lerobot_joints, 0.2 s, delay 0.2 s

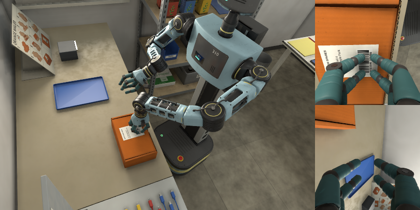R joints 8 37 -39 138 -16 -92 62, 458 -195 946, 79 -22 -57, 55 -15 82, 24, tips 18 -20 131, 19 20 131, -19 20 131, -19 -20 131. L joints 80 10 -102 73 84 -74 50, 492 4 840, 1 0 -100, -97 26 -1, 9, tips 18 13 131, 19 -12 131, -19 -12 131, -19 13 131. Torso joints 707. Base. Camera 862 459 1794, -45 -43 -78, -80 59 13
{"right_j1.pos": 7.6, "right_j2.pos": 36.7, "right_j3.pos": -39.5, "right_j4.pos": 137.9, "right_j5.pos": -15.8, "right_j6.pos": -91.9, "right_j7.pos": 61.7, "right_grip.pos": 22, "right_thumb_x.pos": 18.3, "right_thumb_y.pos": -20.2, "right_thumb_z.pos": 131.4, "right_index_x.pos": 18.6, "right_index_y.pos": 20.1, "right_index_z.pos": 131.4, "right_middle_x.pos": -18.6, "right_middle_y.pos": 20.0, "right_middle_z.pos": 131.1, "right_ring_x.pos": -18.6, "right_ring_y.pos": -20.2, "right_ring_z.pos": 131.3, "left_j1.pos": 80.3, "left_j2.pos": 10.1, "left_j3.pos": -101.6, "left_j4.pos": 73.1, "left_j5.pos": 83.9, "left_j6.pos": -74.1, "left_j7.pos": 49.9, "left_grip.pos": 8, "left_thumb_x.pos": 18.5, "left_thumb_y.pos": 12.7, "left_thumb_z.pos": 131.2, "left_index_x.pos": 18.6, "left_index_y.pos": -12.2, "left_index_z.pos": 130.8, "left_middle_x.pos": -18.6, "left_middle_y.pos": -11.7, "left_middle_z.pos": 130.8, "left_ring_x.pos": -18.6, "left_ring_y.pos": 13.0, "left_ring_z.pos": 131.2, "t1.pos": 707.1, "forward.pos": 0.0, "left.pos": 0.0, "turn_left.pos": 0.0}

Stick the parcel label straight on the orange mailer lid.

{"right_j1.pos": 7.5, "right_j2.pos": 36.7, "right_j3.pos": -39.5, "right_j4.pos": 138.3, "right_j5.pos": -15.9, "right_j6.pos": -92.2, "right_j7.pos": 61.6, "right_grip.pos": 51, "right_thumb_x.pos": 18.3, "right_thumb_y.pos": -37.2, "right_thumb_z.pos": 131.3, "right_index_x.pos": 18.6, "right_index_y.pos": 37.1, "right_index_z.pos": 131.4, "right_middle_x.pos": -18.6, "right_middle_y.pos": 37.0, "right_middle_z.pos": 131.1, "right_ring_x.pos": -18.6, "right_ring_y.pos": -37.2, "right_ring_z.pos": 131.3, "left_j1.pos": 82.8, "left_j2.pos": 13.0, "left_j3.pos": -99.9, "left_j4.pos": 76.9, "left_j5.pos": 85.5, "left_j6.pos": -77.2, "left_j7.pos": 49.9, "left_grip.pos": 22, "left_thumb_x.pos": 18.4, "left_thumb_y.pos": 25.4, "left_thumb_z.pos": 131.0, "left_index_x.pos": 18.6, "left_index_y.pos": -26.1, "left_index_z.pos": 131.7, "left_middle_x.pos": -18.6, "left_middle_y.pos": -27.7, "left_middle_z.pos": 131.6, "left_ring_x.pos": -18.6, "left_ring_y.pos": 24.1, "left_ring_z.pos": 130.4, "t1.pos": 706.4, "forward.pos": 0.0, "left.pos": -0.2, "turn_left.pos": 0.0}
